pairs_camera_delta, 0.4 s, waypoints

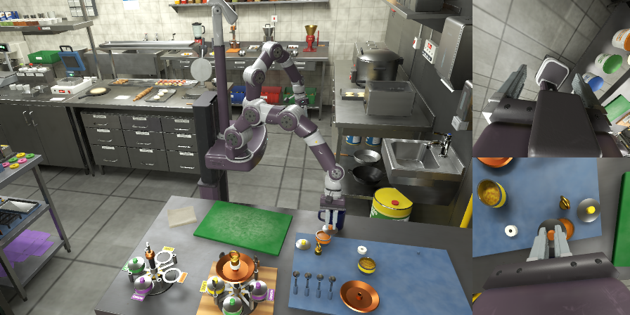R 384 276 1358, -3 99 17, -97 -7 25, 16. L 402 -240 2011, 20 91 35, 9 34 -94, 94. Base. Camera 1041, -5 -87 -50

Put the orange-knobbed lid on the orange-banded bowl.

R: position x=-19 y=+3 z=+27 rotation rx=+0.6 ry=-0.2 rz=+0.3 grip=-16 | L: position x=+1 y=+0 z=+0 rotation rx=+0.1 ry=+0.1 rz=-0.1 | base forward=+0 left=+0 turn_left=+0.0
